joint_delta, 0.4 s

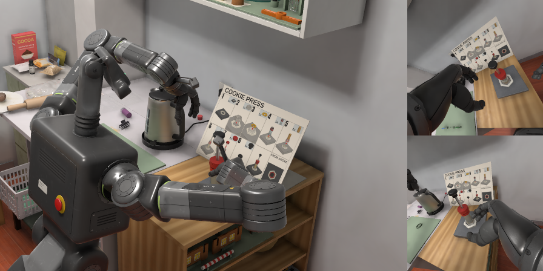R joints -44 115 42 134 35 -17 129, 440 -106 228, 0 80 -60, 100 0 0, 36, tips 15 21 124, 23 72 125, 6 72 125, -10 40 66, -22 39 60. L joints 131 25 -88 114 87 -101 100, 437 56 349, 0 0 -100, -97 -26 0, 54, tips 15 -12 124, 24 -81 126, 7 -81 125, -10 -40 66, -21 -39 60. Torso joints 186. Base. Camera -555 -1137 1114, 59 66 -47, 76 -65 4

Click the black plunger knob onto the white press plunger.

done
